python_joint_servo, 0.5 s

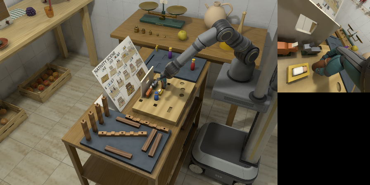R joints -51 40 -15 99 -38 48 117, 468 194 69, 0 1 -100, 64 -77 -1, 23, tips 14 20 105, 18 56 106, 4 54 105. Torso joints 526. Base. Camera 35 1281 1052, 37 -65 -67, -89 -45 -5
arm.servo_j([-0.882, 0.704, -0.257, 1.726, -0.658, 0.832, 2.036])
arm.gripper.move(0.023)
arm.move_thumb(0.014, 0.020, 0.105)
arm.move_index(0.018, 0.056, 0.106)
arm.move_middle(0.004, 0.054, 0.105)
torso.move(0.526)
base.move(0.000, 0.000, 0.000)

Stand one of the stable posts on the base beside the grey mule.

arm.servo_j([-0.882, 0.705, -0.257, 1.727, -0.658, 0.831, 2.037])
arm.gripper.move(0.039)
arm.move_thumb(0.014, 0.013, 0.104)
arm.move_index(0.018, 0.066, 0.105)
arm.move_middle(0.004, 0.065, 0.105)
